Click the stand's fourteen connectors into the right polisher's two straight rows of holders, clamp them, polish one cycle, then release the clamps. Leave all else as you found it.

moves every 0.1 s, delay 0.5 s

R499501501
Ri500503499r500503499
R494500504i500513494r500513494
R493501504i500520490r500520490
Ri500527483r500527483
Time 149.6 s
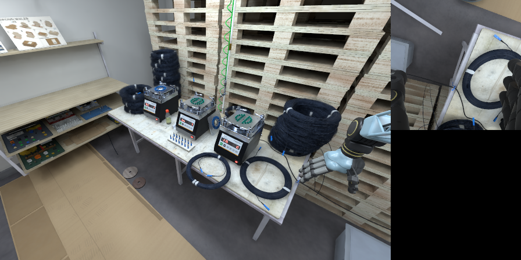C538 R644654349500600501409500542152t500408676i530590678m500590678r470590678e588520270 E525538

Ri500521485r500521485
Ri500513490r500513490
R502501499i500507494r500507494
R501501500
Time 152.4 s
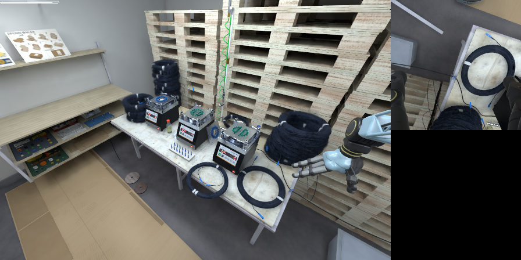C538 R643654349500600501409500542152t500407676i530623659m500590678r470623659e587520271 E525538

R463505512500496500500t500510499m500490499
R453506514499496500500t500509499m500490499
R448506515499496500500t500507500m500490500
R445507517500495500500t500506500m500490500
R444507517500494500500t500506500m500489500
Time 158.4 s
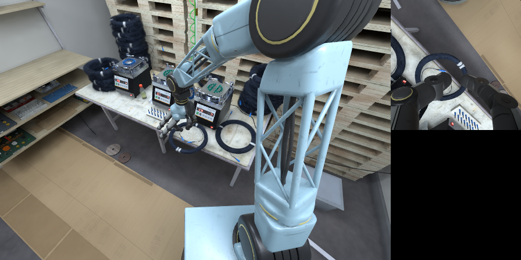C550 R488658384500600500405500468013t500481676i530625657m500517678r470625657e542517312 E498550

B500500585
B499500584
B499500581
B501500578
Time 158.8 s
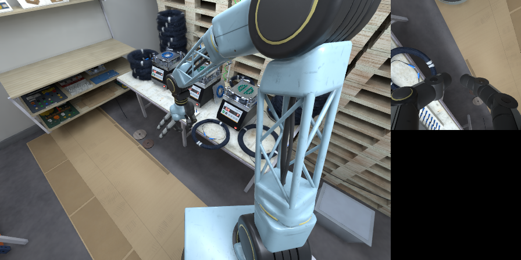C550 R488658384500600500405500468013t500481676i530625657m500517678r470625657e542517312 E498550

B501500575
B500500571
B499500565
B500500559
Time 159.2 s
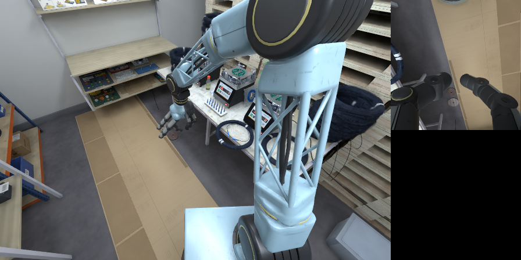C548 R488656389500600502405501468013t500481676i530625657m500517678r470625657e540517320 E498549

B500500555
R501501502 B502500549
B501501539
B500501530
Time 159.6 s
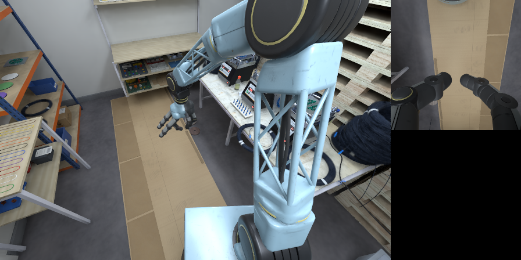C549 R488658389500600501405501468013t500481676i530625657m500517678r470625657e541518320 E498550

B499501521
B499501513
R501502503 B500501505
B506501501
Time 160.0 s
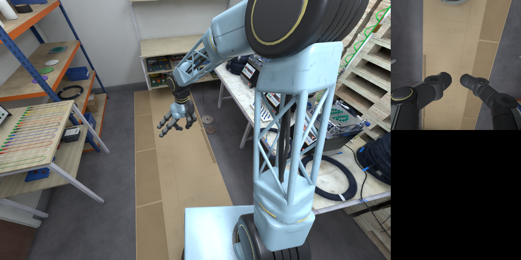C549 R488658389500600501405501468013t500481676i530625657m500517678r470625657e541518320 E498550

B516501499
B528500497
R500502503499500500500 B538500494
B548500495
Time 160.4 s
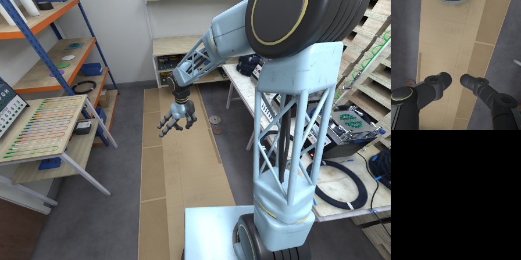C549 R488658389500600501405501468013t500481676i530625657m500517678r470625657e540518320 E498550

B557500496
B564500496
B568500496
B571500497
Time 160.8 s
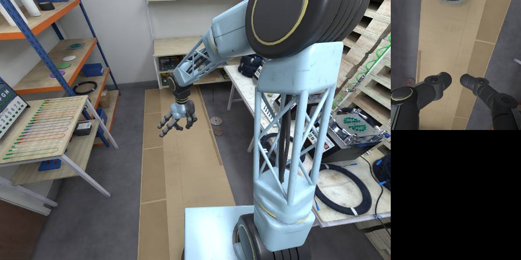C549 R488658390500600501405501468013t500481676i530625657m500517678r470625657e540518318 E498550

B575499494
B572499497
B568499498
B563499499
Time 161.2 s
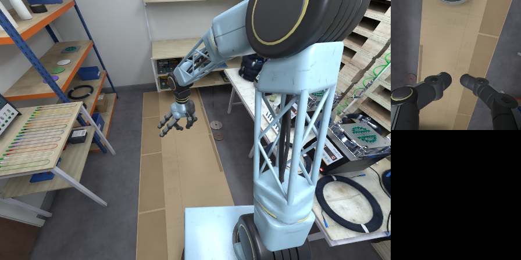C549 R488657390500600500405500468013t500481676i530625657m500517678r470625657e540518320 E498550

B557499499
B549500500
B539500501
B528500500
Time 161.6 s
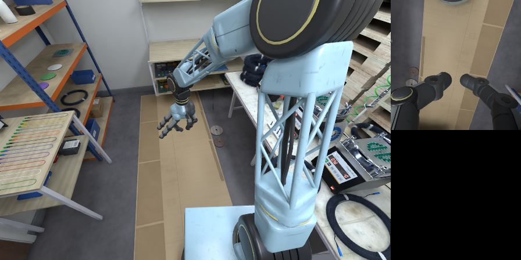C550 R488658384500600500405500468013t500481676i530625657m500517678r470625657e540517308 E498550

B517500499
B507500499
R500501499 B501500495
B499500488
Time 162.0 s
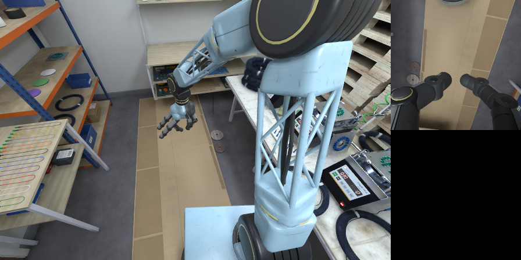C550 R489658384500600500405500468013t500481676i530625657m500517678r470625657e540517311 E498550

B499500479
B500500471
R501501501 B500500462
B500500455
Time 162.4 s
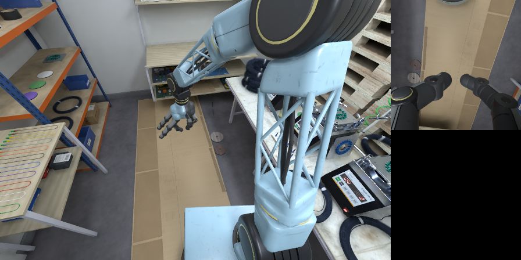C550 R488658384500600500405500468013t500481676i530625657m500517678r470625657e540517311 E498550

B499500447
R501501500 B500500441
R501501500 B500500435
B500500430
